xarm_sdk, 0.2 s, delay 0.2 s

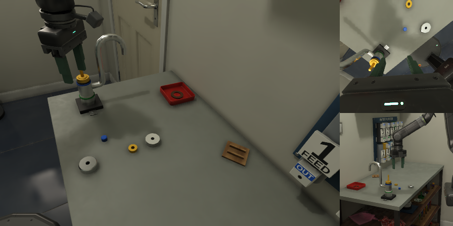R 504 -33 200, 0 0 -100, -82 -57 -1, 59. Base. Camera 324 -520 481, 58 48 -66, 68 -73 7
arm.set_servo_cartesian([504.0, -33.1, 199.6, -179.7, 0.0, -55.4])
arm.set_gripper_position(452)
base.move(0.0, 0.0, 0.0)

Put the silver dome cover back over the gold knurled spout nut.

arm.set_servo_cartesian([454.2, -116.3, 189.0, -179.7, 0.0, -47.8])
base.move(0.0, 0.1, 0.0)
